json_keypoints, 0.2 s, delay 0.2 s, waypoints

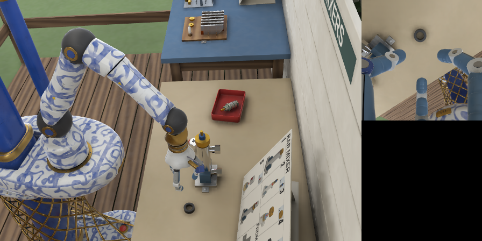R 486 -37 177, 0 -1 -100, -89 -45 0, 52, tips 0 -34 146, 29 17 147, -29 17 146. Base. Camera 800 -829 1227, -26 68 -68, 96 25 -11
{"arm": {"points": [485.3, -36.5, 296.9, 517.9, -21.2, 176.9, 453.6, -53.3, 176.8], "thumb": [0.0, -34.2, 146.2], "index": [29.3, 16.9, 146.6], "middle": [-29.1, 16.9, 146.4]}, "base": [0.0, 0.0, 0.000]}

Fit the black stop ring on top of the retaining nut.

{"arm": {"points": [485.1, -34.9, 214.0, 518.2, -18.8, 94.3, 455.1, -52.0, 93.7], "thumb": [0.0, -33.8, 145.8], "index": [29.2, 16.9, 146.6], "middle": [-28.2, 18.1, 146.1]}}
